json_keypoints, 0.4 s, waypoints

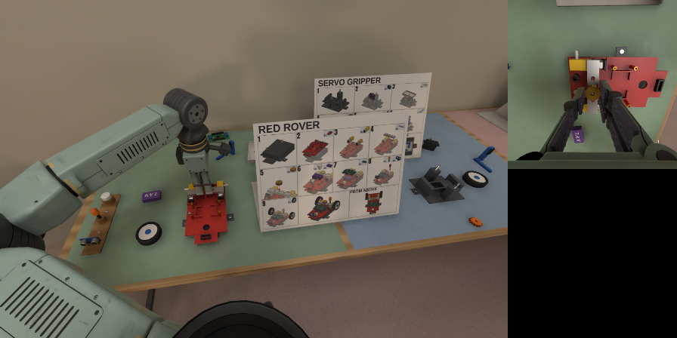R 674 72 88, 1 0 -100, -100 1 -1, 23. Base. Head -8 45. Camera 237 -11 573, 70 -10 -71, -14 -99 0
{"arm": {"points": [673.4, 71.9, 207.9, 695.5, 72.1, 88.0, 652.9, 72.4, 87.8]}, "base": [0.0, 0.0, 0.000], "head": [-0.139, 0.784]}

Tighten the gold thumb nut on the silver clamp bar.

{"arm": {"points": [672.3, 71.0, 208.0, 687.2, 65.6, 88.0, 658.6, 77.2, 87.9]}, "base": [-0.1, 0.0, 0.000]}
